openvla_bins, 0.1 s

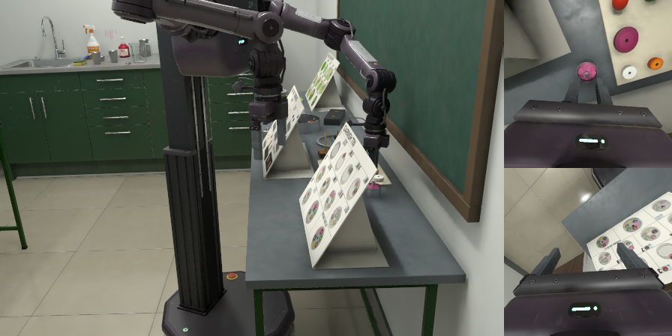R 45 -51 1203, 6 94 34, 51 -32 80, 110. L 399 -2 1611, 4 93 35, 43 -34 84, 29. Base. Camera 684, -4 -93 -35

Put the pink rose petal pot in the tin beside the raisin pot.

128 128 128 128 128 128 255 128 138 131 128 128 128 67 128 128 128
